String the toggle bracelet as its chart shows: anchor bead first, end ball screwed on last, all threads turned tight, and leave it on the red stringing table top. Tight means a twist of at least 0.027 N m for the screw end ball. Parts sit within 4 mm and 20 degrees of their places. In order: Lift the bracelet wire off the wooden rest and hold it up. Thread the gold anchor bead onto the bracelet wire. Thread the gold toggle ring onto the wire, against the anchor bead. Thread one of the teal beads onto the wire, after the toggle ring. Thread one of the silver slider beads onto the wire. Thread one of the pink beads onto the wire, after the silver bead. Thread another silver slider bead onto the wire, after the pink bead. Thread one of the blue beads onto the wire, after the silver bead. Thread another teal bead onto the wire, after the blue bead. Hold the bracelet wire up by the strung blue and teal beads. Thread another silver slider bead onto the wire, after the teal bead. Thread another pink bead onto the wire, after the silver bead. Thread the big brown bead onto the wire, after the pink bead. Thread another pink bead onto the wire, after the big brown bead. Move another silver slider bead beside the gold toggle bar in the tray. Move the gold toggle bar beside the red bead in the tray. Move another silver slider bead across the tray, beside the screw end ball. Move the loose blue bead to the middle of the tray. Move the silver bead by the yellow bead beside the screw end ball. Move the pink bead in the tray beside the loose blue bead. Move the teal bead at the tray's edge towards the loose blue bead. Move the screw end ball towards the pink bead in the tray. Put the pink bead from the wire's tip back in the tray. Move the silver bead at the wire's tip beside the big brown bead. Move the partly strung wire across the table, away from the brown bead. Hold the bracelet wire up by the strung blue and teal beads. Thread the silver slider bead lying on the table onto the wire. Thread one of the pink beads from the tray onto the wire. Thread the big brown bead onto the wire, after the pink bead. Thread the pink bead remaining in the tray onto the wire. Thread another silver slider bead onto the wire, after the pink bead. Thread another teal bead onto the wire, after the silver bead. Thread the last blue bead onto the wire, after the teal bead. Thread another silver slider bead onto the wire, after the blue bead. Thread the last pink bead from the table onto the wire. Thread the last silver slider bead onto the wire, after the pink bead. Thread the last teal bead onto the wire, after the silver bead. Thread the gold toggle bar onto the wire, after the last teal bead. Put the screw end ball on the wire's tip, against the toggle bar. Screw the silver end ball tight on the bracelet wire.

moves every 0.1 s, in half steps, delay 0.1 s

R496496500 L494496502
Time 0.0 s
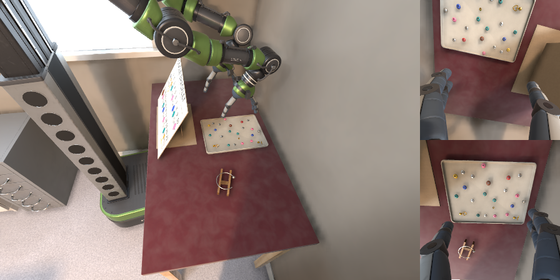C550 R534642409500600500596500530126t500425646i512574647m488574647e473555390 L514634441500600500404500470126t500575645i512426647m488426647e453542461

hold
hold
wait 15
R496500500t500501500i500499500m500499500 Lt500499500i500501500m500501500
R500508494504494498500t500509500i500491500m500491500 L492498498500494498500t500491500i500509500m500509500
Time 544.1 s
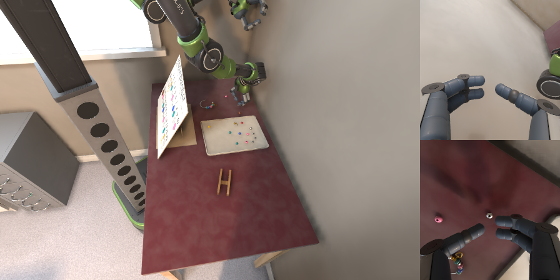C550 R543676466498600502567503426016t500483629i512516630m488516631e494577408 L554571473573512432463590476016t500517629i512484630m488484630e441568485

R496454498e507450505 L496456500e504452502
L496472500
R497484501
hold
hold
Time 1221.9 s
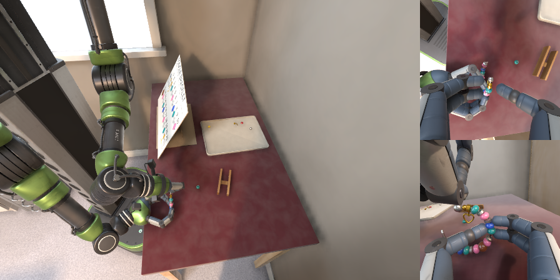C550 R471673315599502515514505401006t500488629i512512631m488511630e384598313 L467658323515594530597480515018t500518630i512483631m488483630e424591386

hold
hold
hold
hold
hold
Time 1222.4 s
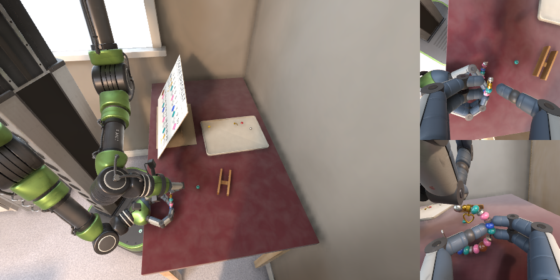C550 R471673315599502515514505401006t500488629i512512631m488511630e384598313 L467658323515594530597480515018t500518630i512483631m488483630e424591386

hold
hold
hold
hold
hold
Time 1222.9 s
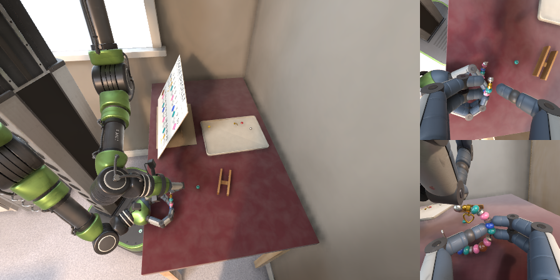C550 R471673315599502515514505401006t500488629i512512631m488511630e384598313 L467658323515594530597480515018t500518630i512483631m488483630e424591386

hold
hold
hold
hold
hold
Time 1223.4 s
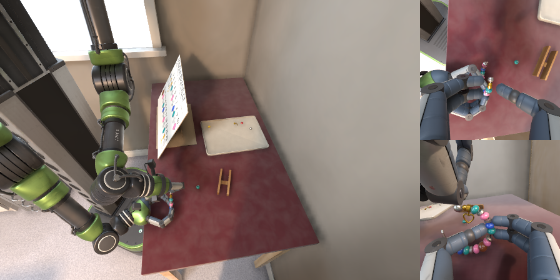C550 R471673315599502515514505401006t500488629i512512631m488511630e384598313 L467658323515594530597480515018t500518630i512483631m488483630e424591386

hold
hold
hold
hold
hold
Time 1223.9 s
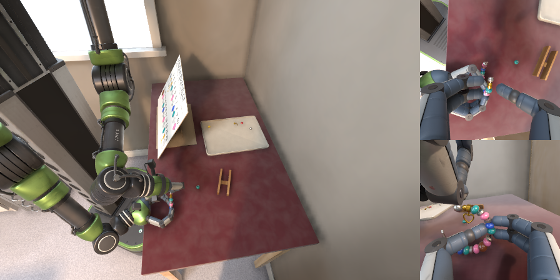C550 R471673315599502515514505401006t500488629i512512631m488511630e384598313 L467658323515594530597480515018t500518630i512483631m488483630e424591386

hold
hold
hold
Ri500496498m500499500
hold
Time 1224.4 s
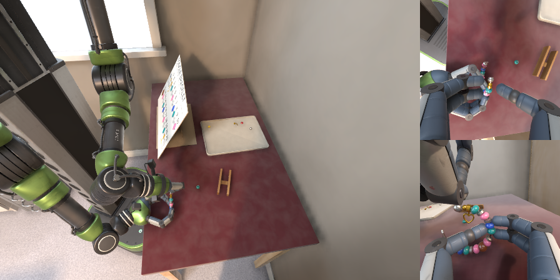C550 R471673315599502515514505401006t500488629i512512631m488511630e384598313 L467658323515594530597480515018t500518630i512483631m488483630e424591386

hold
hold
hold
hold
hold
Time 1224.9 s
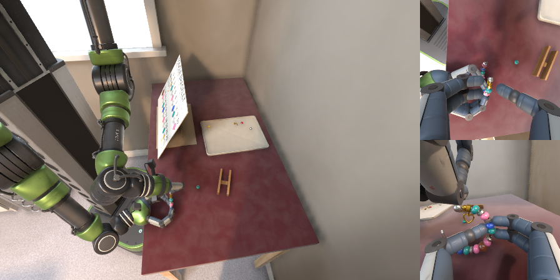C550 R471673315599502515514505401006t500488629i512512631m488512631e384598313 L467658323515594530597480515018t500518630i512483631m488483630e424591386

hold
hold
hold
hold
hold
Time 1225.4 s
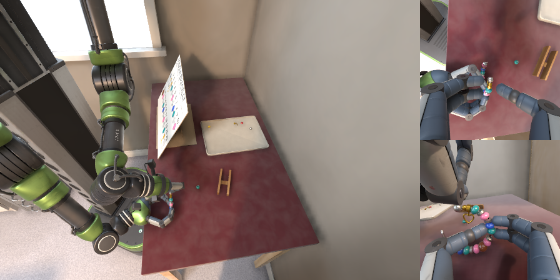C550 R471673315599502515514505401006t500488629i512512631m488512631e384598313 L467658323515594530597480515018t500518630i512483631m488483630e424591386

hold
hold
hold
hold
hold
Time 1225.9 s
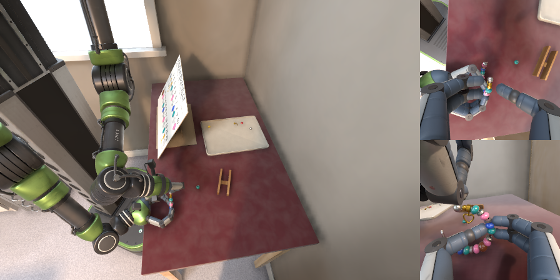C550 R471673315599502515514505401006t500488629i512512631m488512631e384598313 L467658323515594530597480515018t500518630i512483631m488483630e424591386

hold
hold
hold
hold
hold
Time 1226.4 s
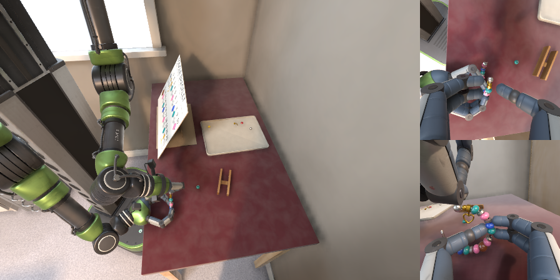C550 R471673315599502515514505401006t500488629i512512631m488512631e384598313 L467658323515594530597480515018t500518630i512483631m488483630e424591386

hold
hold
hold
hold
hold
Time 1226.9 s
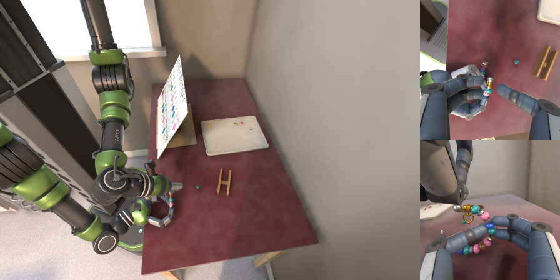C550 R471673315599502515514505401006t500488629i512512631m488512631e384598313 L467658323515594530597480515018t500518630i512483631m488483630e424591386

hold
hold
hold
hold
hold
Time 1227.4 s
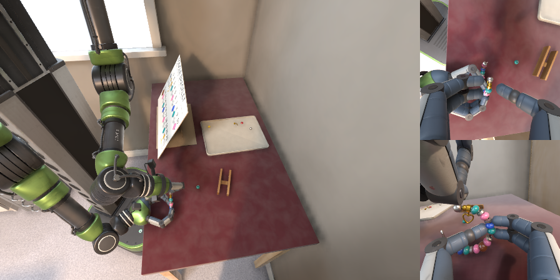C550 R471673315599502515514505401006t500488629i512512631m488512631e384598313 L467658323515594530597480515018t500518630i512483631m488483630e424591386

hold
hold
hold
hold
hold
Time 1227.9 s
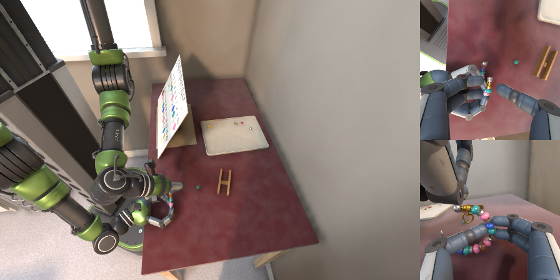C550 R471673315599502515514505401006t500488629i512512631m488512631e384598313 L467658323515594530597480515018t500518630i512483631m488483630e424591386

hold
hold
hold
hold
hold
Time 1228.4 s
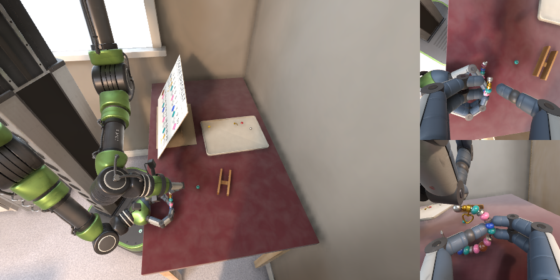C550 R471673315599502515514505401006t500488629i512512631m488512631e384598313 L467658323515594530597480515018t500518630i512483631m488483630e424591386

hold
hold
hold
hold
hold
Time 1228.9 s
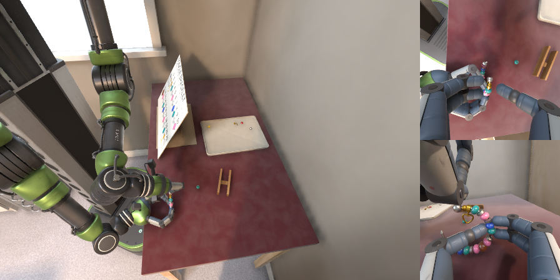C550 R471673315599502514514505401006t500488629i512512631m488512631e384598313 L467658323515594530597480515018t500518630i512483631m488483630e424591386

hold
hold
hold
hold
hold
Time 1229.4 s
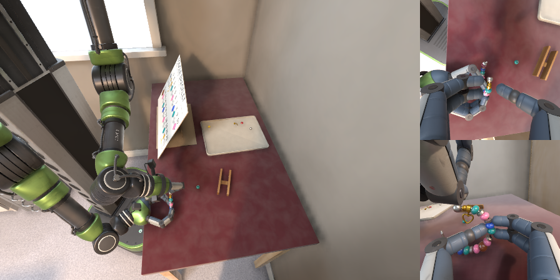C550 R471673315599502515514505401006t500488629i512512631m488512631e384598313 L467658323515594530597480515018t500518630i512483631m488483630e424591386

hold
Rt500503498m500498498
hold
hold
L506498513497512505500
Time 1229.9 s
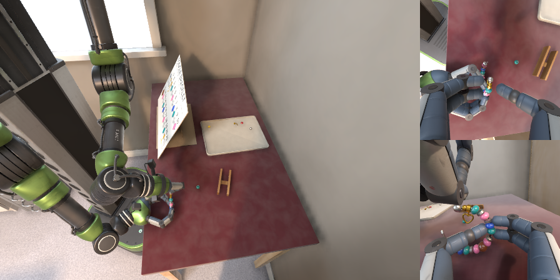C550 R471673315599502515514505401006t500488629i512511631m488511630e384598313 L467658323515594530597480515018t500518630i512483631m488483630e424591386

L515498529493522508500
L535510556490536513500
L553526576485546517500
L571548576482554519500
L583566562481558521500
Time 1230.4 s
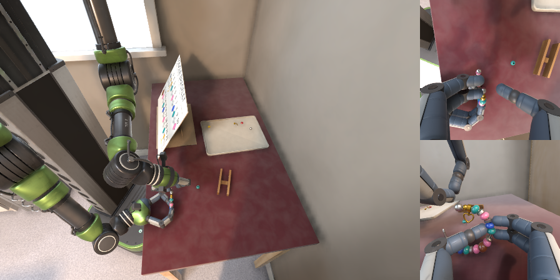C550 R471673315599502515514505401006t500488629i512511631m488511629e384598313 L472660330512597522599488498018t500518630i512483631m488483630e423595397

L588580540476558522500
L588584524475558523500
Ri500496497m500499500 L575572520474548518500
L558552518477538513500
L534530517483522508500
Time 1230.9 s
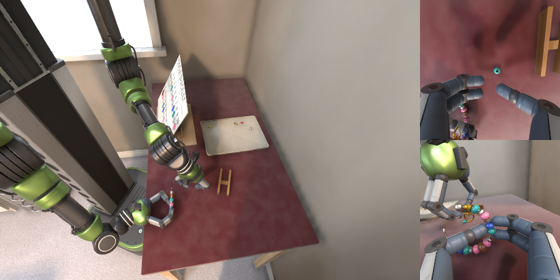C550 R471673315599502515514505401006t500488629i512511630m488511630e384598313 L488675336502600506593500464018t500518630i512483631m488483630e423597409

L516514510490512503500
hold
hold
hold
hold
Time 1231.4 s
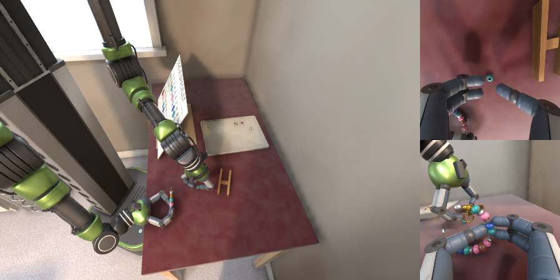C550 R471673315599502515514505401006t500488629i512511630m488511630e383598313 L491678338500600500590500457018t500518630i512483631m488483630e424597411

hold
hold
hold
hold
hold
